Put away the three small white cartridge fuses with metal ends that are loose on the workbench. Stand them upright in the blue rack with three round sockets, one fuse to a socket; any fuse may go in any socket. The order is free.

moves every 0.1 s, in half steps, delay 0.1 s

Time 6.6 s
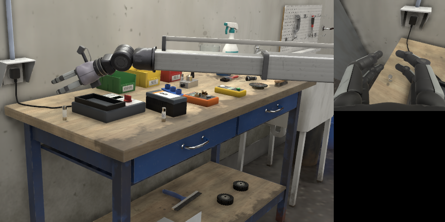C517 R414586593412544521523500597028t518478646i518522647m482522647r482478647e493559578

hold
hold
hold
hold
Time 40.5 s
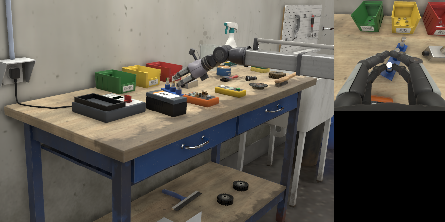C517 R517599691431557545554500584000t518494646i518508646m482513647r482487647e581565650

Rt500482501i500517501m500512500r500488500
Rr500490500
Ri500506500
hold
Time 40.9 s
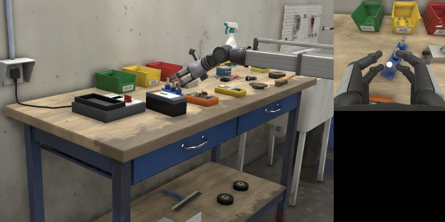C517 R517600691431557545554500584033t518475647i518524647m482524647r482476647e581565650

hold
R500494500501500503500
R501482498506500508500
R506468496510500514500
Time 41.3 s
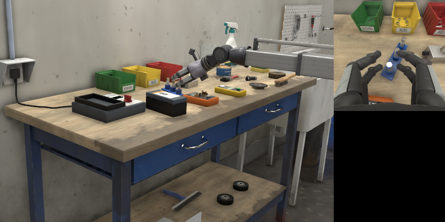C517 R517599691430555545554500584035t518475647i518525647m482525647r482475647e582565650

R513454492513500522500
R524446485515500524500
R538448475515500522500
R552458468510500519500
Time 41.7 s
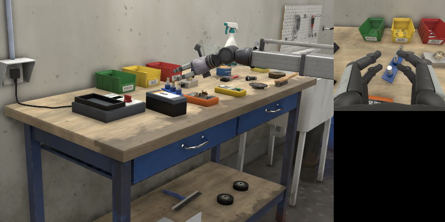C517 R521589689423540550554500584035t518475647i518525647m482525647r482475647e591565644

R560474462507500511500
R565488460
R561496460
R554498466
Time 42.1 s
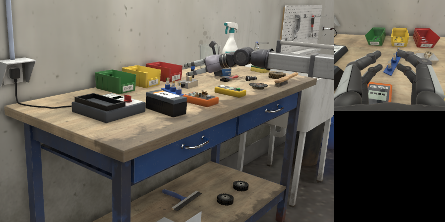C517 R533584681420532551554500584035t518475647i518525647m482525647r482475647e605565635

R544500473
R529500483
R516502491
R506500496
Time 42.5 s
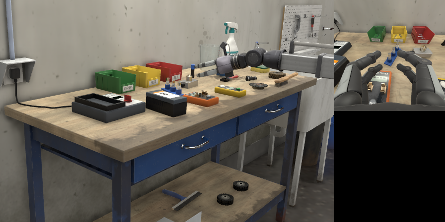C517 R541584676421532551554500584035t518475647i518525647m482525647r482475647e611564631

hold
hold
hold
hold
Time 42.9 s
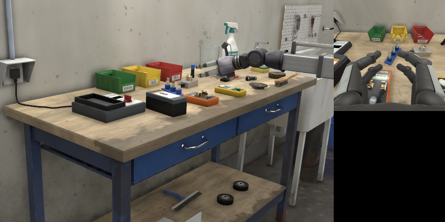C517 R542584676420532551554500584035t518475647i518525647m482525647r482475647e612564630

hold
hold
hold
hold
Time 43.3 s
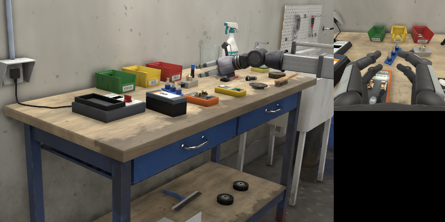C517 R542584676420532551554500584035t518475647i518525647m482525647r482475647e612564630

hold
hold
hold
hold
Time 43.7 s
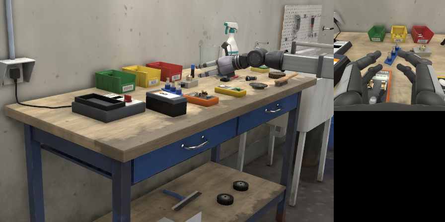C517 R542584676420532551554500584035t518475647i518525647m482525647r482475647e612564630

done
